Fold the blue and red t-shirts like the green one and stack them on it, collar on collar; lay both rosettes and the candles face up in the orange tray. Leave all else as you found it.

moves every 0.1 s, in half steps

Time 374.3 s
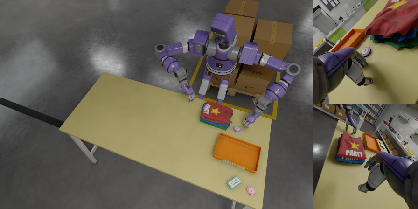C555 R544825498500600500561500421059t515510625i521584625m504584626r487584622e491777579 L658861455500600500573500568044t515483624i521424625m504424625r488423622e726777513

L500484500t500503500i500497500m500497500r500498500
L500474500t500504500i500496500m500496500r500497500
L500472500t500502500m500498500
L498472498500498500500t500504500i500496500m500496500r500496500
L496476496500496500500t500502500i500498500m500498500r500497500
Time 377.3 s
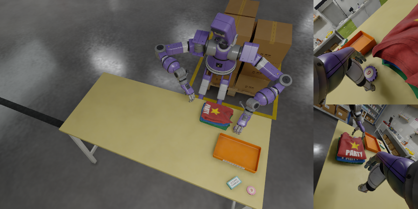C555 R544825498500600500561500421059t515510625i521584625m504584626r487584622e491777579 L637856444500600500556500583082t515501625i521404626m504404625r488403622e714793502

L500522502t500498500i500503500m500503500
L500522500t500497500i500502500m500502500r500503500
L500518500t500500499m500502500r500501500
L500512500t500499500i500501500r500501500
L500506500t500496500i500503500m500503500
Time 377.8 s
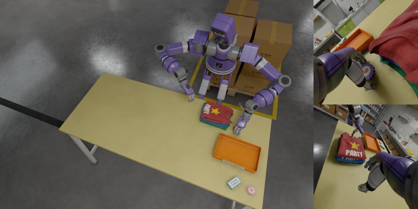C555 R544825498500600500561500421059t515510625i521584625m504584626r487584622e491777579 L637861444500600500556500583076t515498625i521407626m504407625r488407622e714795502

Lt499500500i500501500m500501500
Lt500501500
Lt500499500m500501500r500503500
Lt500494500i500503500m500502500
Lt500499500i500501500r500501500
Lt500498500i500501500r500501500
Lt500496500i500503500m500503500r500503500
Lt500501500i500499500m500501500
